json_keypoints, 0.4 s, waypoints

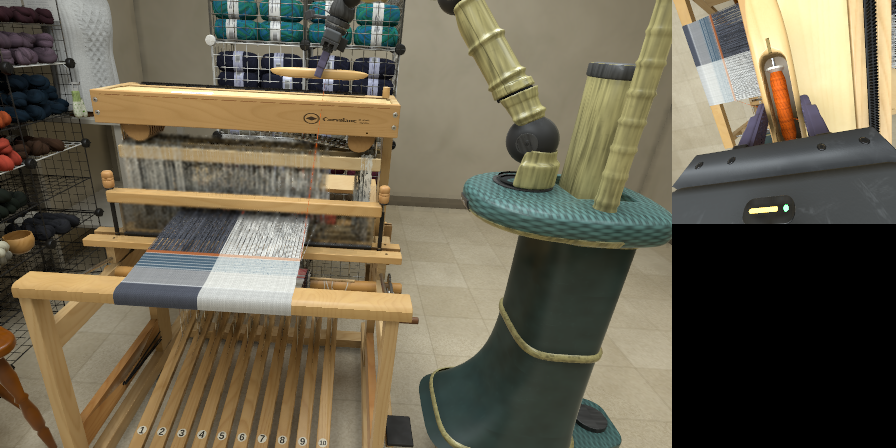R 593 -298 1225, 34 1 -94, 1 -100 0, 44. Camera 489 1017 1314, 2 -92 -40, -100 -4 4
{"arm": {"points": [552.4, -298.4, 1338.3, 592.9, -265.6, 1225.6, 593.6, -329.6, 1225.4]}}

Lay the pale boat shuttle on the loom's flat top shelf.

{"arm": {"points": [555.8, -342.1, 1299.7, 596.7, -320.7, 1187.0, 597.1, -362.5, 1187.0]}}
